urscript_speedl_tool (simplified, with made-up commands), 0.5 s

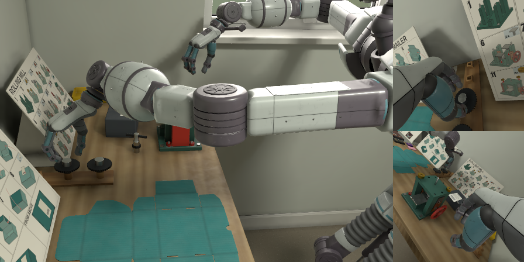R 36 562 1589, -12 99 -8, -83 -14 -54, 37, tips 21 29 153, 33 87 154, 9 86 154. L -348 660 1079, -3 100 -2, 84 3 55, 44, tips 21 -26 153, 33 -90 155, 9 -91 154. Base. Camera 758, 2 47 88, 100 -5 0

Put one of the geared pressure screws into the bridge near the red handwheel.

right: speedl(in_tool([0.000, 0.000, 0.000, 0.00, 0.00, 0.00]), a=5)
right: rq_move(175)
right: set_thumb([0.000, 0.000, 0.000])
right: set_index([0.000, 0.000, 0.000])
right: set_middle([0.000, 0.000, 0.000])
left: speedl(in_tool([0.001, 0.002, 0.034, 0.00, -0.01, -0.01]), a=5)
left: rq_move(162)
left: set_thumb([0.000, 0.000, 0.000])
left: set_index([0.000, 0.000, 0.000])
left: set_middle([0.000, 0.000, 0.000])
set_base([0.000, 0.000, 0.000])
